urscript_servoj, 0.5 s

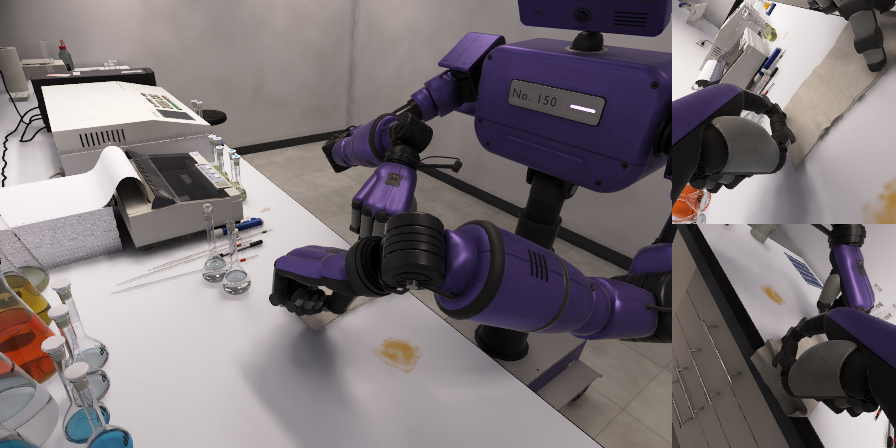R joints 59 27 -59 125 32 -85 40, 678 -19 1, 18 4 -98, 80 58 17, 0, tips 57 136 166, 51 192 212, 10 70 112, -17 66 103, -38 66 95. L joints 68 15 -39 64 77 -76 -64, 957 84 9, 27 -14 -95, 1 99 -14, 0, tips 57 -137 166, 50 -192 213, 9 -71 112, -17 -66 103, -38 -65 95. Torso joints 397. Camera 1256 593 583, -50 -71 -50, -83 56 4
servoj([1.0224, 0.4673, -1.0302, 2.1739, 0.5667, -1.4772, 0.6909]) # right
rq_move(255) # right
set_thumb([0.057, 0.136, 0.166]) # right
set_index([0.051, 0.192, 0.212]) # right
set_middle([0.010, 0.070, 0.112]) # right
set_ring([-0.017, 0.066, 0.103]) # right
set_little([-0.038, 0.066, 0.095]) # right
servoj([1.1879, 0.2608, -0.6863, 1.1256, 1.3471, -1.3317, -1.1228]) # left
rq_move(255) # left
set_thumb([0.057, -0.137, 0.166]) # left
set_index([0.050, -0.192, 0.213]) # left
set_middle([0.009, -0.071, 0.112]) # left
set_ring([-0.017, -0.066, 0.103]) # left
set_little([-0.038, -0.065, 0.095]) # left
set_torso([0.397])

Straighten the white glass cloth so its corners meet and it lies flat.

servoj([1.0228, 0.4532, -1.0346, 2.1703, 0.5565, -1.4902, 0.7040]) # right
set_thumb([0.057, 0.137, 0.165]) # right
set_index([0.050, 0.192, 0.212]) # right
set_middle([0.010, 0.070, 0.111]) # right
set_ring([-0.018, 0.066, 0.103]) # right
set_little([-0.039, 0.066, 0.095]) # right
servoj([1.1932, 0.2551, -0.6942, 1.1180, 1.3431, -1.3373, -1.1402]) # left
set_thumb([0.058, -0.137, 0.166]) # left
set_index([0.051, -0.191, 0.213]) # left
set_little([-0.038, -0.065, 0.096]) # left
